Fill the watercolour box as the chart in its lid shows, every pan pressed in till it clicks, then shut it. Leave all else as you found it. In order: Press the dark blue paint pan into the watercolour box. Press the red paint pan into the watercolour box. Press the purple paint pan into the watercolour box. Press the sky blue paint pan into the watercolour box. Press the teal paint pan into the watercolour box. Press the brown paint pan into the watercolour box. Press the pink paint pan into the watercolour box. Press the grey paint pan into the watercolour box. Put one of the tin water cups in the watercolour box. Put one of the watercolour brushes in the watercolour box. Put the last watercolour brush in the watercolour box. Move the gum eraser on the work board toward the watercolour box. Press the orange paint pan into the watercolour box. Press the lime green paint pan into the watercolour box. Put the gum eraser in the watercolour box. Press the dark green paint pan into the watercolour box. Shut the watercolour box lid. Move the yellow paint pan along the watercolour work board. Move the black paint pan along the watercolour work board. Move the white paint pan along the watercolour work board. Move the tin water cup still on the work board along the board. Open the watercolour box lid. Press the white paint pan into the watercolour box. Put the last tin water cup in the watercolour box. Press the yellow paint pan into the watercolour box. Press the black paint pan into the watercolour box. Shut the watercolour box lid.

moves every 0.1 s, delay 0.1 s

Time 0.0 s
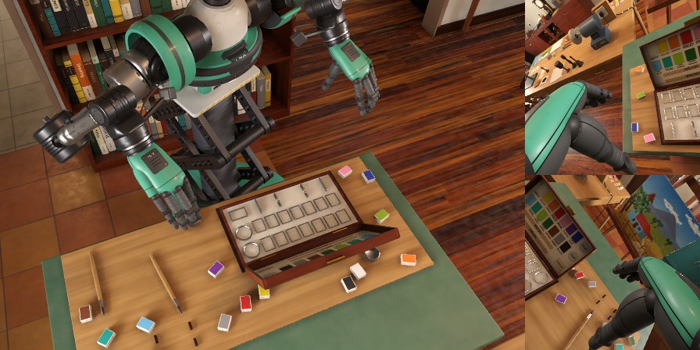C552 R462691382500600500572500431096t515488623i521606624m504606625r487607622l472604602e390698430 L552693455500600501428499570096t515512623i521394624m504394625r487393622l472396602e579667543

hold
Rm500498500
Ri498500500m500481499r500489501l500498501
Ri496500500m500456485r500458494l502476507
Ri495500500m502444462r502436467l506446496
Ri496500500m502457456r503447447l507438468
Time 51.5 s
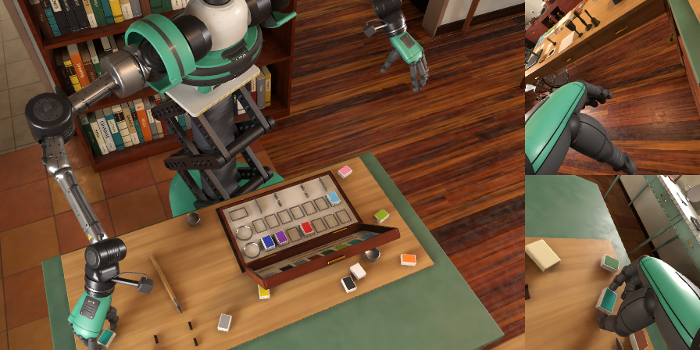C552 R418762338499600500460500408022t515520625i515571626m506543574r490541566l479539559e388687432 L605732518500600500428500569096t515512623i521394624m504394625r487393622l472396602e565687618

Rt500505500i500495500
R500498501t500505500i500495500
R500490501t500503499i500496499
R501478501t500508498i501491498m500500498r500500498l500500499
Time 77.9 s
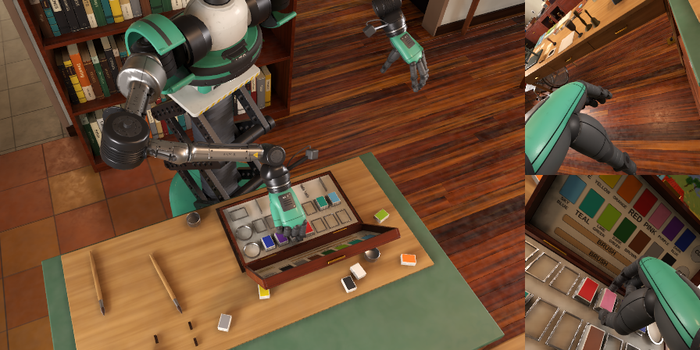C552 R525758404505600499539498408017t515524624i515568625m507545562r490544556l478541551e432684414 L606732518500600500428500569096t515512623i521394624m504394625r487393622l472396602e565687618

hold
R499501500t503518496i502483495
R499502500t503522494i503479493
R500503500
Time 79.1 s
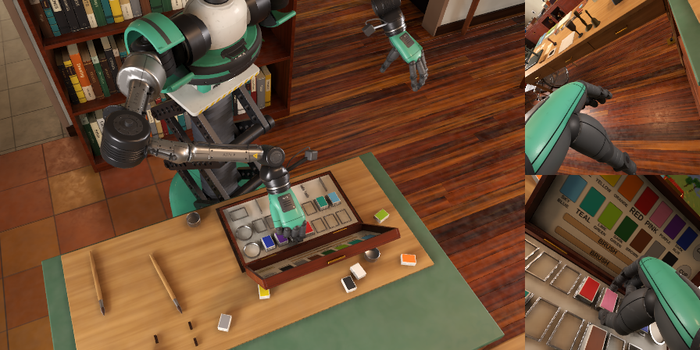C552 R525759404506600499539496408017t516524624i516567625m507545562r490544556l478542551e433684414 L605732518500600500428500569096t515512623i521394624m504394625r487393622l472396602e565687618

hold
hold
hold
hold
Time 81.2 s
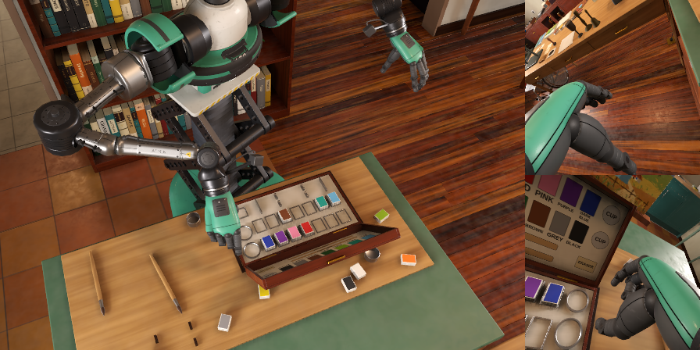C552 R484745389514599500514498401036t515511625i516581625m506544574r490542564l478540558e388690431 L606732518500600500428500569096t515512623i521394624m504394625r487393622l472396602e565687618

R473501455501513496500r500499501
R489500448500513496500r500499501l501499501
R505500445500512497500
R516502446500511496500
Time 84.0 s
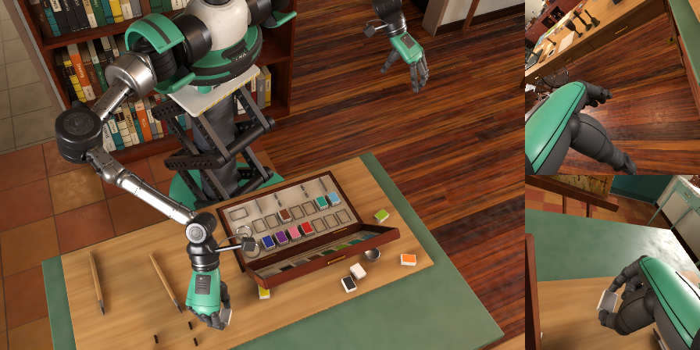C552 R484751350525597495482500402017t515524624i515568625m506544572r490540564l479539558e404686421 L606732518500600500428500569096t515512623i521394624m504394625r487393622l472396602e565687618

R508486548500489500500t501514497m500500497r500500497l501500497
R509496555500488500500m500500497
R511499556501488500500m500500497r500500497l500500498
R513501556501488500500m500500497r500500497l500500498
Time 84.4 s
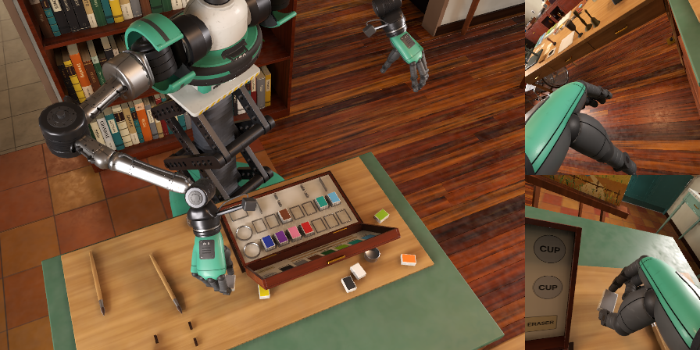C552 R487745370525597498496499400017t515524624i515568625m506544569r490540561l480539555e395688426 L605732518500600500428500569096t515512623i521394624m504394625r487393622l472396602e565687618

R516501555501488500500
R520500554501488500500m500500497r500501498l500501498
R524500551501487500500
R530501548501485500500e515494489
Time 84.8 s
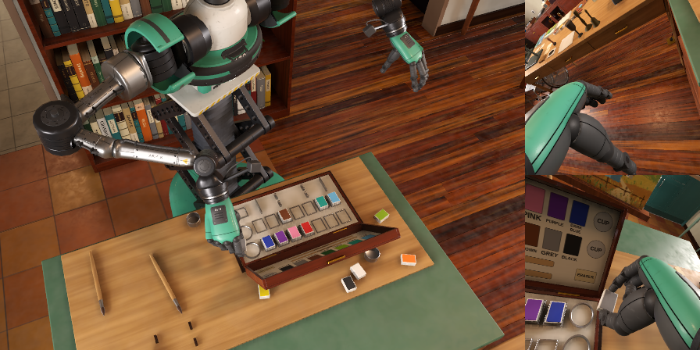C552 R494745393525597503513499401017t515524624i515568625m506544565r491541558l479540552e395688426 L605732518500600500428500569096t515512623i521394624m504394625r487393622l472396602e565687618

R534503544501484500500m500501498r499501499l500501499e522491486
R533510538500485500500e526491485
R528519532500487500500
R517523520500492500500t502514497r500501499l500501499
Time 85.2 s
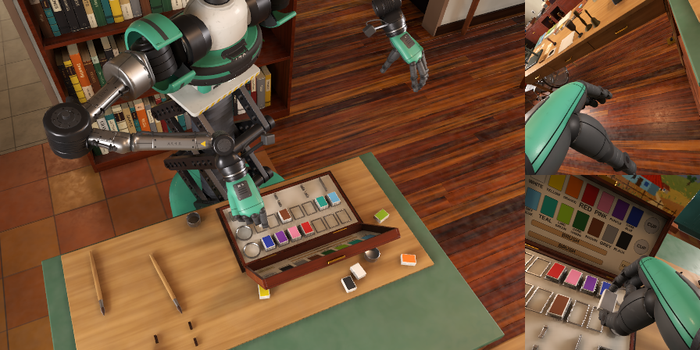C552 R508748411523597508534499406017t515524624i515568625m506545563r490542557l478541551e405685421 L606732518500600500428500569096t515512623i521394624m504394625r487393622l472396602e565687618

R507522509501496500500
R501514502
R500505500
hold
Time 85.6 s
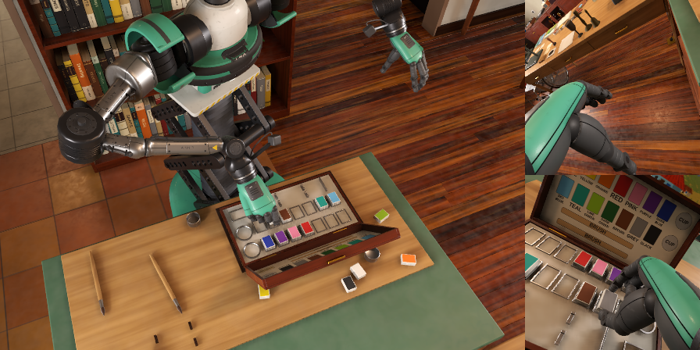C552 R511756414523597510540500408017t515524624i515568625m506545563r490542556l478542551e408686419 L605732518500600500428500569096t515512623i521394624m504394625r487393622l472396602e565687618

hold
hold
hold
R500501499498501500500
R501502499496501500500
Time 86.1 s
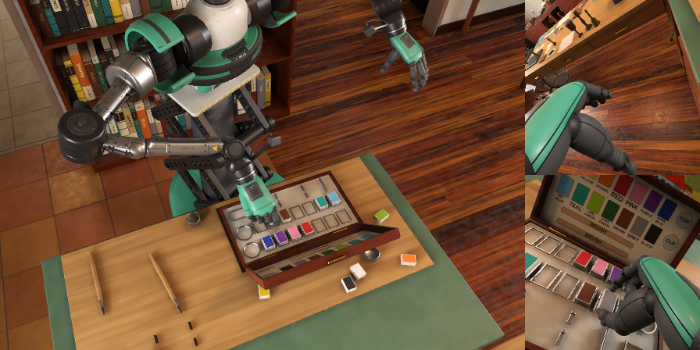C552 R511756414523597510539500408017t516524624i515568625m506545563r490542556l478542551e408686419 L605732518500600500428500569096t515512623i521394624m504394625r487393622l472396602e565687618

R501504500
R500505500
R499505499
R500504500
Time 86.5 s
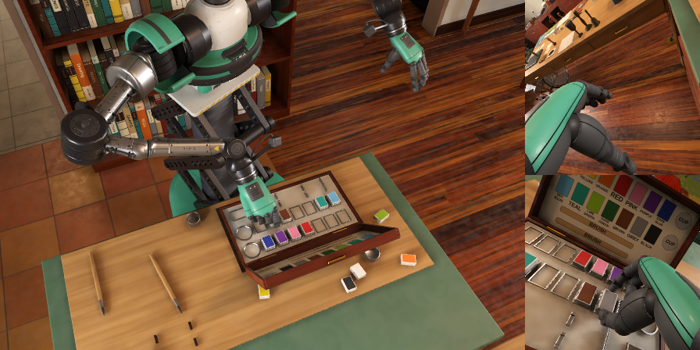C552 R511757414523597507539497408017t516524624i515568625m506545563r490542556l478542551e409687418 L606732518500600500428500569096t515512623i521394624m504394625r487393622l472396602e565687618

hold
hold
hold
Rt501520495i502481495r500501500
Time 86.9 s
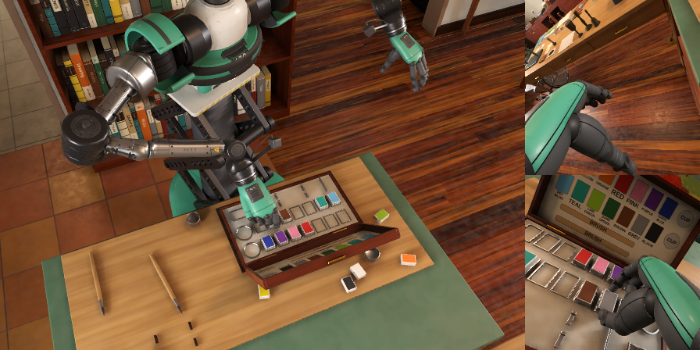C552 R511758414523597507539497408017t516524624i515567625m506545563r490542556l478542551e410687418 L605732518500600500428500569096t515512623i521394624m504394625r487393622l472396602e565687618

R500502499t501521494i503480494
R500503499
R499506500t501522494
R500508500
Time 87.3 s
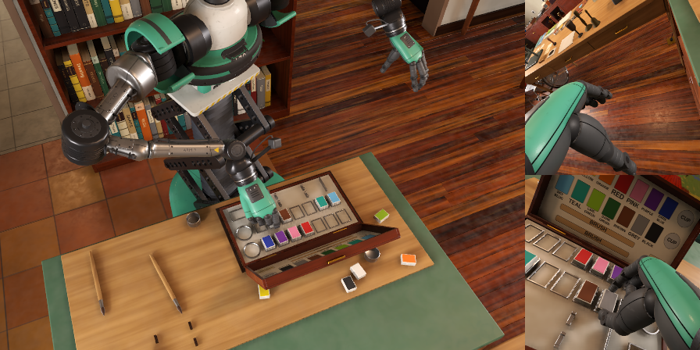C552 R511758414523597506539497408017t516524624i516567625m506545563r490543556l478542551e410687418 L605732518500600500428500569096t515512623i521394624m504394625r487393622l472396602e565687618

R500510500
R500512499
R499513499
R501501498500500500500
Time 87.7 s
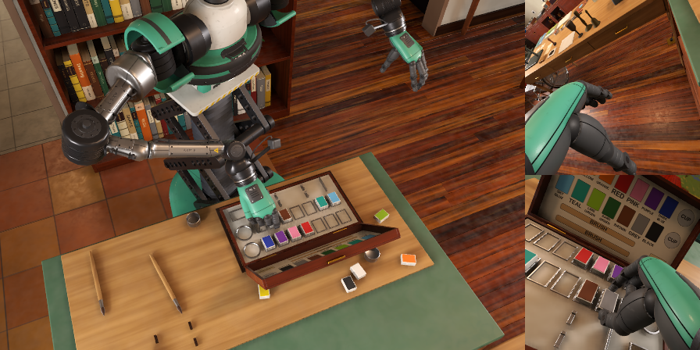C552 R511759414524597506539496408017t516524624i516567625m506545563r490543556l478542551e410687418 L605732518500600500428500569096t515512623i521394624m504394625r487393622l472396602e565687618

R500501499
R501502499
hold
hold
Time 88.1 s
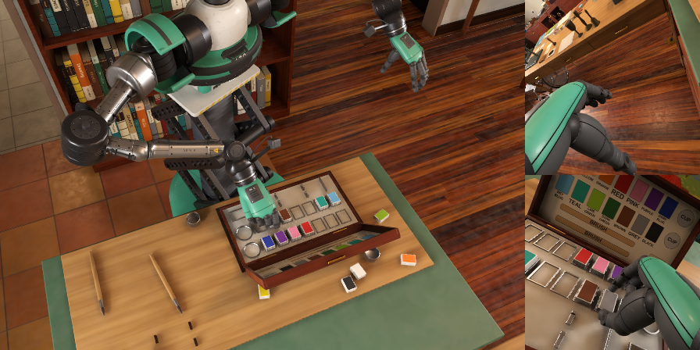C552 R511758414524597506539496408017t516524624i516567625m506545563r490543556l478542551e409687418 L605732518500600500428500569096t515512623i521394624m504394625r487393622l472396602e565687618

hold
R500502499500501501500t501521495i502481494
R500500499t501510498i501491498
R500499499t500499500i501500500
